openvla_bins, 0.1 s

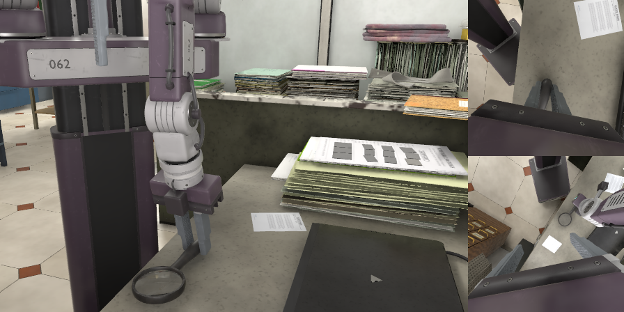R -224 -120 508, -1 95 30, 89 -12 43, 110. L -68 160 761, 9 86 50, 92 13 -38, 24. Camera 404, 1 -96 -30

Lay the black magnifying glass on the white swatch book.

128 128 128 128 128 128 255 128 114 124 128 128 128 0
